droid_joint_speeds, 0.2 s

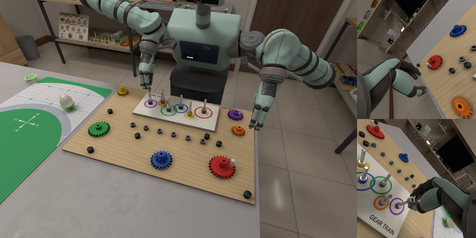R joints 149 72 -101 130 -127 87 -113, 536 -114 102, 0 0 -100, 100 -1 0, 8, tips 12 27 105, 20 50 106, 6 45 106. L joints 90 74 -30 107 105 -115 85, 637 254 126, 0 0 -100, -100 0 0, 29, tips 13 -19 104, 20 -60 105, 5 -60 105. Torso joints 37. Base. Camera 1075 151 482, -71 -19 -67, -29 96 3

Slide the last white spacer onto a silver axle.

[0.00, 0.00, 0.00, 0.00, 0.00, 0.00, 0.00, 1.00, 0.000, 0.000, 0.000, 0.000, 0.000, 0.000, 0.000, 0.000, 0.000, 0.00, 0.00, 0.00, 0.00, 0.00, 0.00, 0.00, 0.65, 0.000, 0.000, 0.000, 0.000, 0.000, 0.000, 0.000, 0.000, 0.000, 0.000, 0.000, 0.000, 0.00]
